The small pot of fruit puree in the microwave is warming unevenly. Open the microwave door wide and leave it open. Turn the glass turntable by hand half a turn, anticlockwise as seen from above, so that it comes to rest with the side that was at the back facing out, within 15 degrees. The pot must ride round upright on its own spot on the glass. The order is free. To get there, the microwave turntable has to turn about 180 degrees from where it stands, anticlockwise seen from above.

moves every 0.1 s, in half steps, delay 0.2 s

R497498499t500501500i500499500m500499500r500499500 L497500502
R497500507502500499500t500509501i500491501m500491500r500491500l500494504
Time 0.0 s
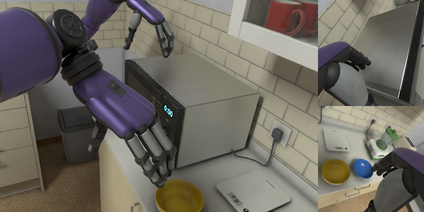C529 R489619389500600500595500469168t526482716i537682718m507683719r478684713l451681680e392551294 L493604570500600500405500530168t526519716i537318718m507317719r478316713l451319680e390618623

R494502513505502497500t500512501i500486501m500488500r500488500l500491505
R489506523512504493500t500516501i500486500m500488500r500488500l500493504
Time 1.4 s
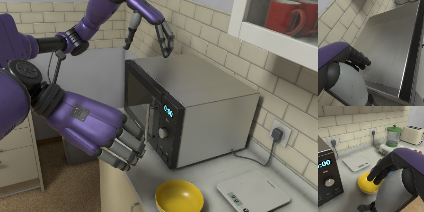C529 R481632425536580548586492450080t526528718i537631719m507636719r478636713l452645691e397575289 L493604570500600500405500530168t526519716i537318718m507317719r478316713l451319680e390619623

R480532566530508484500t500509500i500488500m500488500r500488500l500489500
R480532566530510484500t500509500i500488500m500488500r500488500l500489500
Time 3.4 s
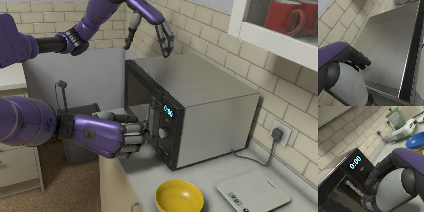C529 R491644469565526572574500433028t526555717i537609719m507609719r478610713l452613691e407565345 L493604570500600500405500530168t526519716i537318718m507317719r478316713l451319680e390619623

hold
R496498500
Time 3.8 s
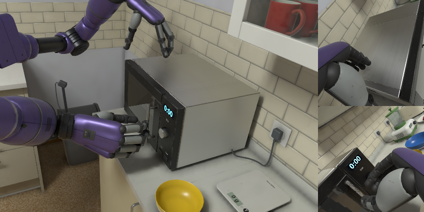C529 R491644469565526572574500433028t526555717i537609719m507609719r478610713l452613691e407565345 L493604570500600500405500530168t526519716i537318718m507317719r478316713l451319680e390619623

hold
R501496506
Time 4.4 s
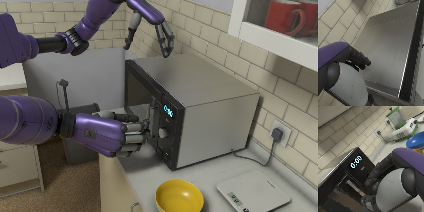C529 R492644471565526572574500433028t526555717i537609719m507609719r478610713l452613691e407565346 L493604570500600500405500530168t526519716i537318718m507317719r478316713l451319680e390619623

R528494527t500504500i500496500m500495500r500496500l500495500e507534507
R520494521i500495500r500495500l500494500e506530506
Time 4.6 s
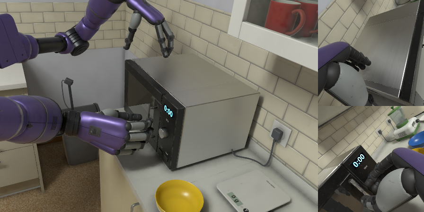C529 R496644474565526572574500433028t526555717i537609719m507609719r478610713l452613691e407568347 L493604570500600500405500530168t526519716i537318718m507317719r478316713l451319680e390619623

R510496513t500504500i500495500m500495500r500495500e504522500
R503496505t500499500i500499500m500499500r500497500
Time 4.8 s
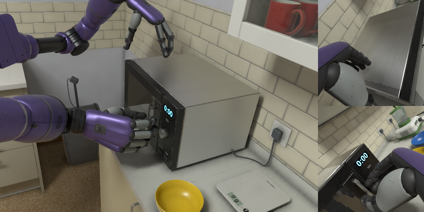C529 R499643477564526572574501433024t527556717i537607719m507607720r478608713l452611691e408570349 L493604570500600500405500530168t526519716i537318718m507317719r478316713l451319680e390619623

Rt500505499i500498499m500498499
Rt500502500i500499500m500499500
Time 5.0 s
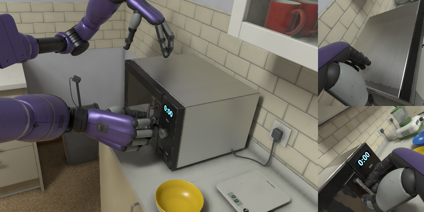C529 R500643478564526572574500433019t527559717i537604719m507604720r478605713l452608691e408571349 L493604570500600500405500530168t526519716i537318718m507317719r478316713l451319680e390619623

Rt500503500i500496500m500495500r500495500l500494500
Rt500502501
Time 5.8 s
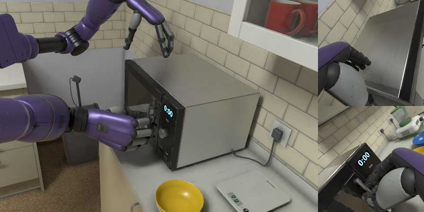C529 R500643478565526572574500433006t526564718i537596719m507597720r478596713l451597691e408571350 L493604570500600500405500530168t526519716i537318718m507317719r478316713l451319680e390619623

R498498501t502518494i500493497m500493497r500496498
Rt503529490i499489495m500490496r501496498
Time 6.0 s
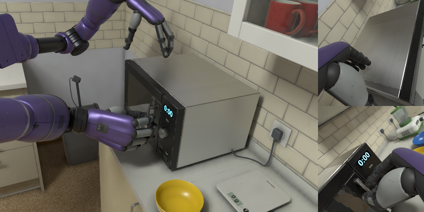C529 R500643478565526572574500433005t526564719i537593720m507597720r478595714l451596691e408571350 L493604570500600500405500530168t526519716i537318718m507317719r478316713l451319680e390619623

R494498499t503531489i499488495
R491498496m501490496l501499500
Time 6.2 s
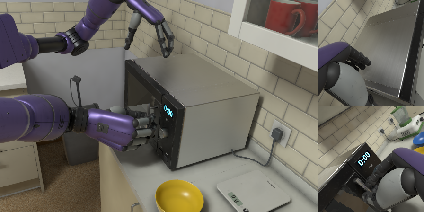C529 R500643478565526572574500433001t527566717i537592718m507596720r478595713l451594691e408571350 L493604570500600500405500530168t526519716i537318718m507317719r478316713l451319680e390619623

R479498492
R461498486502502499500m501489495
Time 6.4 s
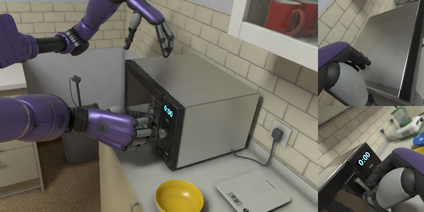C529 R500643478565527572574500433000t527568717i537591718m507596720r478595713l451594691e408571350 L493604570500600500405500530168t526519716i537318718m507317719r478316713l451319680e390619623

R442498482i499488495
R428498479503502501500
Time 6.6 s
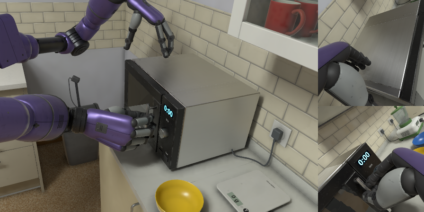C529 R499643478565527571574499433000t527568717i537592718m507596720r478595713l452593691e408571350 L493605570500600500405500530168t526519716i537318718m507317719r478316713l451319680e390619623

R424498483503502501500e505520474
R421498486503504501500e506528480
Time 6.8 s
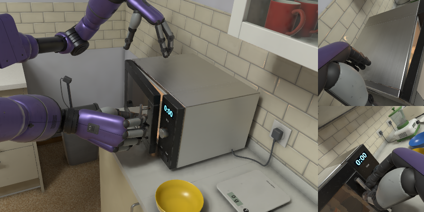C529 R491643475565527571574499432000t527568717i537591718m507595720r478594713l452593691e408570349 L493604570500600500405500530168t526519716i537318718m507317719r478316713l451319680e390618623

R417498490e506526482
R414498494504502500500e506530487
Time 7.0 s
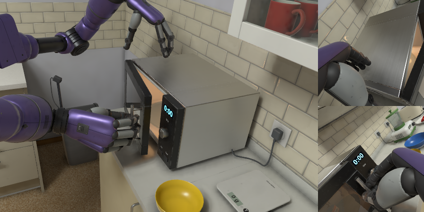C529 R483644473566527570573499431000t527568717i537591718m507595719r479594712l452593691e408570347 L493605570500600500405500530168t526519716i537318718m507317719r478316713l451319680e390619623

R416498498e506538491
R421498502506502499500e507536496
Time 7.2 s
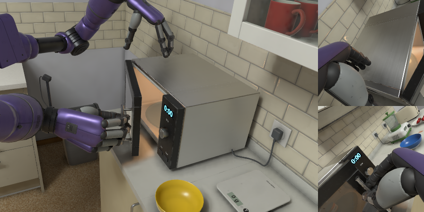C529 R474644472567528569572499430000t528567717i537590718m507595719r479593712l452593691e408571347 L493604570500600500405500530168t526519716i537318718m507317719r478316713l451319680e390618624

R434498503t501530489i499491497e505534497
R450498503503500498500e505530492
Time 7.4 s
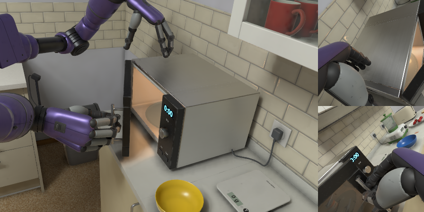C529 R465644472568528568571499430000t528567718i537590717m507595719r479593712l452593691e409574348 L493604570500600500405500530168t526519716i537318718m507317719r478316713l451319680e390618623

R472496501t500515495i500496498m500496498r500499500e505524485
Rt500501500i500500499m500501500r500501500e502514480
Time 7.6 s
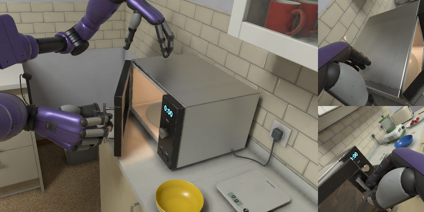C529 R459644473568528568570499429000t528567718i536590718m507594719r479593712l452593691e409576351 L493605570500600500405500530168t526519716i537318718m507317719r478316713l451319680e390618624

R496498498506498499500t500499500i500502500m500502500r500502500l500502500
Rt501498500i500503500m500503500r500503500l500503500
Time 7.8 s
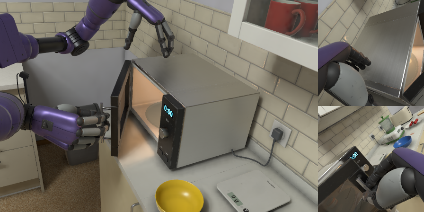C529 R457643473569528567570499429000t527566718i537590717m507594719r479593712l452593691e409578352 L493604570500600500405500530168t526519716i537318718m507317719r478316713l451319680e390619623

Rt499497499i500504500m500504500r500504500l500505500
Rt499494499i500509501m500509500r500510500l500509500
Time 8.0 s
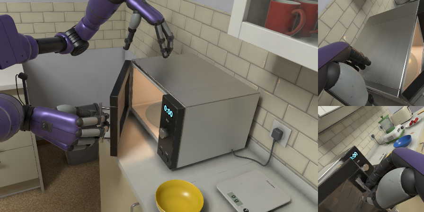C529 R457644473568527568570499429003t528564718i536591717m507596719r479594712l452594691e409579351 L493605570500600500405500530168t526519716i537318718m507317719r478316713l451319680e390619624

Rt499489499i500514501m500512500r500513501l501512499
Rt499492500i500512502r500511501
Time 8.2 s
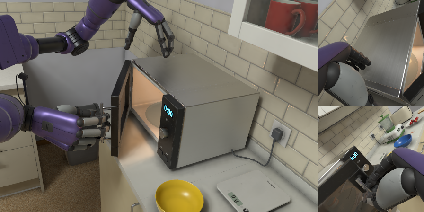C529 R457643473568526568571500429007t528563718i537594717m507598719r479597712l452597691e409579351 L493604570500600500405500530168t526519716i537318718m507317719r478316713l451319680e390618624

Rt499496500i500508501l499511500
Ri500504501r500502500
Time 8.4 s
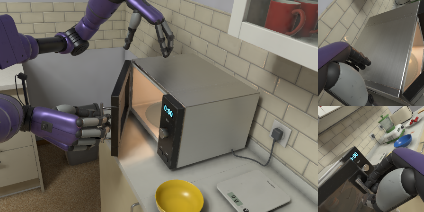C529 R457643473568526568571500429022t527556717i536603718m507606719r479606712l453605691e409579351 L493604570500600500405500530168t526519716i537318718m507317719r478316713l451319680e390619624

hold
Rl500501500
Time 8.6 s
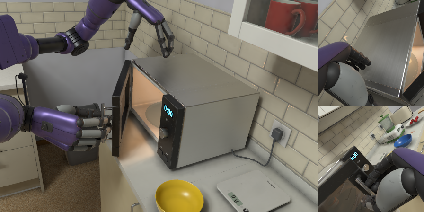C529 R457643473568526568571500429028t527554717i537608719m507609719r479609713l452611691e409579351 L493605570500600500405500530168t526519716i537318718m507317719r478316713l451319680e390619624

hold
hold
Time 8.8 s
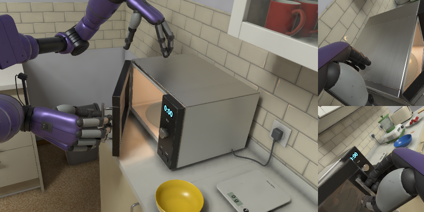C529 R457643473568526568571500429029t526554717i537609719m507609719r479610713l452614691e409579351 L493604570500600500405500530168t526519716i537318718m507317719r478316713l451319680e390619624

hold
R489496493497500502500e503510475
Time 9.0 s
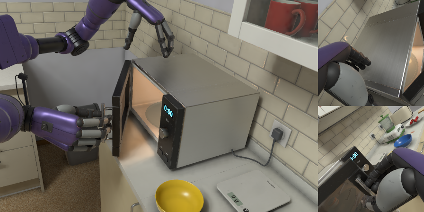C529 R457643473568526568571500429029t526554717i537609719m507609719r479610713l452614691e409579351 L493604570500600500405500530168t526519716i537318718m507317719r478316713l451319680e390619624

R481496484494500506500e505516459
R469492469488500512500e505528436
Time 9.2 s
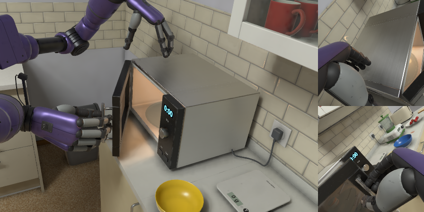C529 R457643473568526568571500429029t526554717i537609719m507609719r479610713l452614691e409579351 L493604570500600500405500530168t526519716i537318718m507317719r478316713l451319680e390619624

R463498459483498518500e505548420
R482490452480496517500e501538403
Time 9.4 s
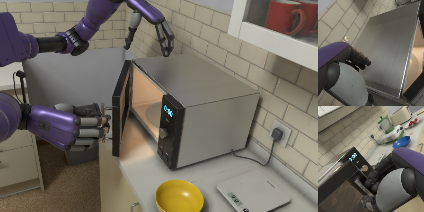C529 R454643470568531567571500429029t526554717i537609719m507609719r479610713l452614691e410579348 L493604570500600500405500530168t526519716i537318718m507317719r478316713l451319680e390619623

R501492452478492518500e497526392
R522488456476486517500e491526386
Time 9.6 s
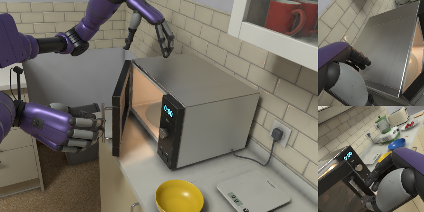C529 R450643465564541565571500429029t526554717i537609719m507609719r479610713l452614691e410584342 L493605570500600500405500530168t526519716i537318718m507317719r478316713l451319680e390619623

R538492458474484516500e487510391
R556492468476480510500e482480403
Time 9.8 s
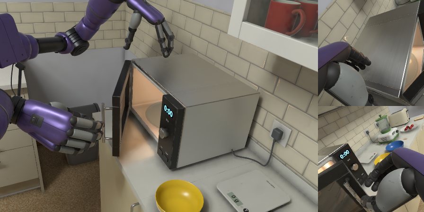C529 R451643460559551562573499432029t526554717i537609719m507609719r479610713l452614691e410586333 L493604570500600500405500530168t526519716i537318718m507317719r478316713l451319680e390619623

R567492482477474505500e480464414
R574490490478472502500
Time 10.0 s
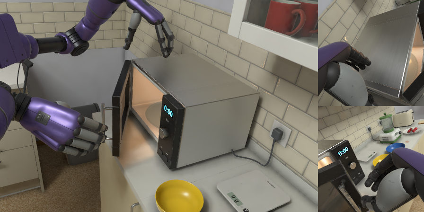C529 R456643455552561560577497437029t526554717i537609719m507610719r479610713l452614691e409586324 L493604570500600500405500530168t526519716i537318718m507317719r478316713l451319680e390619623

R577490492479470501500
R580490496479470501500
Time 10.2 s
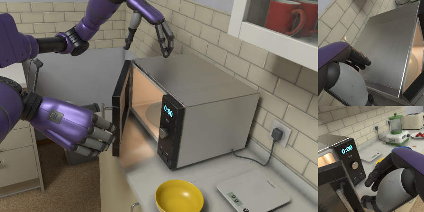C529 R463643454544568559584493446029t526554717i537609719m507610719r479610713l452614691e407582316 L493604570500600500405500530168t526519716i537318718m507317719r478316713l451319680e390619623

R574490499481470500500
R563488511483470496500
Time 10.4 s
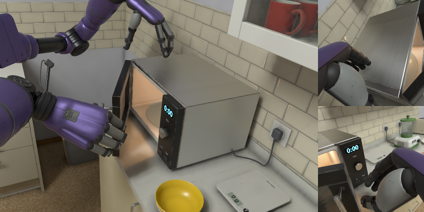C529 R471644454536573558590491457029t526554717i537609719m507610719r479610713l452614691e405577311 L493604570500600500405500530168t526519716i537318718m507317719r478316713l451319680e390619623

R550490521486470492500
R537492534491470489500 L496498493500498500500
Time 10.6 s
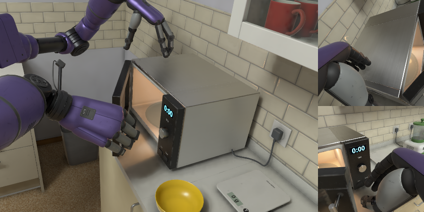C529 R479643454527578556594489469029t526554717i537609719m507610719r479610713l452614691e404573308 L493604570500600500405500530168t526519716i537318718m507317719r478316713l451319680e390619623

R526494543493468488500 L496498486500496500500
R516496544493468488500 L496496474500492500500
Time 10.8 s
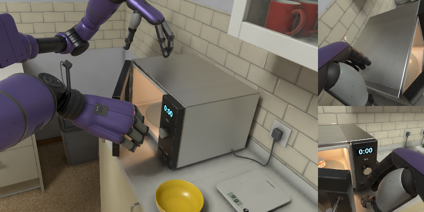C529 R484643457522581555597486482029t526554717i537609719m507610719r479610713l452614691e403570308 L493604570500600500405500530168t526519716i537318718m507317719r478316713l451319680e390619623

R506492543495470489500 L494492464501490497500
R477492542499474487500 L493492455501486497500
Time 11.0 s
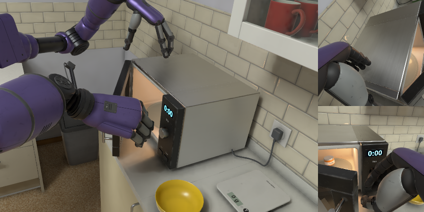C529 R486643462516582554599483496029t526554717i537609719m507610719r479610713l452614691e403569309 L493605568500600500404500528168t526519716i537318718m507317719r478316713l451319680e390618623

R446494538498476485500 L492492449499484498500
R414498532499478484500e501520486 L491492447498484497500
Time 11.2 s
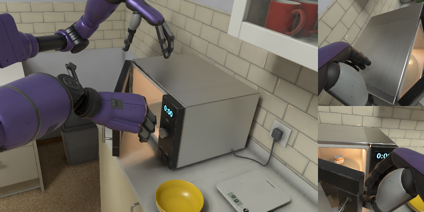C529 R486643467512583554598481508029t526555717i537609719m507610719r479610713l452614691e403567311 L493604564501600501403500523168t526519716i537318718m507317719r478316713l451319680e390615624

R398498530499480484500 L491492447498484497500
R394502526501482486500 L492494449498486497500
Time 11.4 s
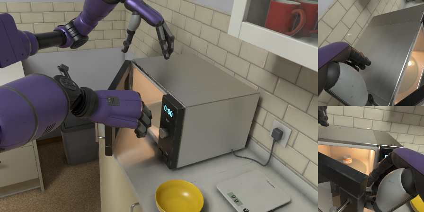C529 R480642470511583554595475518029t526555717i537609719m507610719r479610713l452614691e403567310 L493603558500600501401500516168t526519716i537318718m507317719r478316713l451319680e389610625

R395502527500480488500 L494492448497486495500
R398504532499478491500e501520490 L494492448495484496500
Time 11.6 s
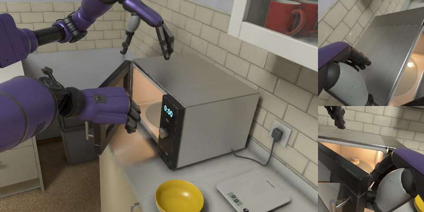C529 R469642473513583555592469524029t526555717i537609719m507610719r479610713l452614691e403568308 L492603552501600502400500509168t526519716i537318718m507317719r478316713l451319680e388602627

R399504541496476490500e502506499 L492494449495484496500
R400504548496474490500e505508511 L492492449497484495500
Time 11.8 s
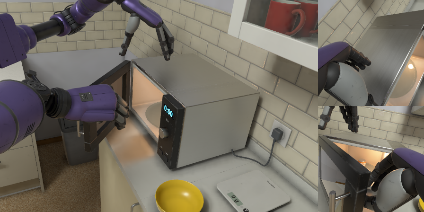C529 R458642476514582556588464530029t526554717i537609719m507610719r479610713l452614691e403571306 L492602546501600503400501503168t526519716i537318718m507317719r478316713l451319680e386592628

R404502550498474489500e506512517 L492490446496484493500
R410504556497474488500e511536514 L494492445494484494500
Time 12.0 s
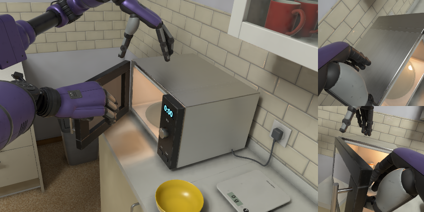C529 R447642480513582556584460538029t526554717i537609719m507610719r479610713l452614691e403572307 L492602541501600503400502497168t526519716i537318718m507317719r478316713l451319680e383578627

R414502562497474488500e516564518 L495494447495484496500
R420500568498472485500e516588523 L495492447497484495500
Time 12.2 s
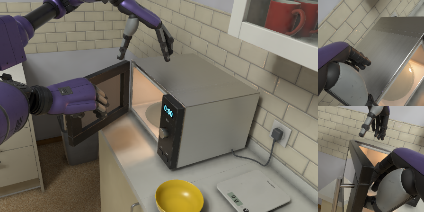C529 R440642484513582556579458544029t526555717i537609719m507610719r479610713l452614691e404573310 L492601537502600503400503492168t526519716i537318718m507317719r478316713l451319680e381566625

R425500569499470484500e515604517 L494492445497484495500
R436498568501470483500e511604521 L494490445495486496500
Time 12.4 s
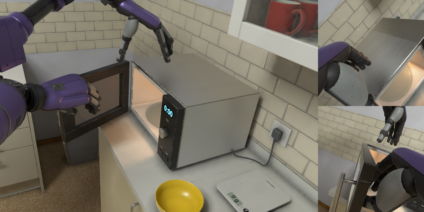C529 R429643492512582556571454554029t526555717i537609719m507610719r479610713l452614691e406578314 L492601529503600503402504483168t526519716i537318718m507317719r478316713l451319680e381554622

R444502565502472485500e507594519 L494494445496486498500
R460496560504478488500e504580521 L496492448498484497500
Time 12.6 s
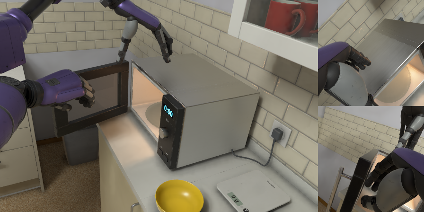C529 R421643500511582555561450562029t526554717i536609719m507610719r479610713l452614691e408586318 L491600523504600503403505477168t526519716i537318718m507317719r478316713l451319680e381543617

R466496552504482491500e502568518 L494490445496484498500
R471496544504484491500e500562512 L493492450496488498500
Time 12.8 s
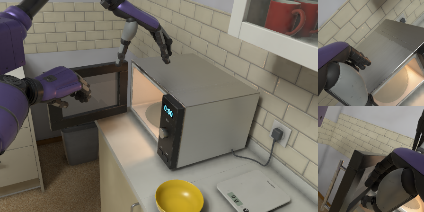C529 R416643507510582556551447568029t526554717i536609719m507610719r479610713l452614691e409594323 L491600518505600504405506470168t526519716i537318718m507317719r478316713l451319680e383534611

R477498542504484491500e498558513 L496492460498490497500
R483500534503488493500e498548508 L498498473497492499500
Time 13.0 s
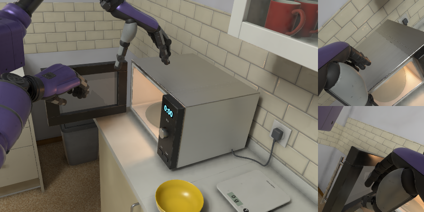C529 R412643512510582556544446571029t526554717i536609719m507610719r479610713l452614691e410599327 L491599512506600504407507464168t526519716i537318718m507317719r478316713l451319680e385525604

R489498521504494495500e497540499 L498496482
R494496509e496530490 L496496493497500499500
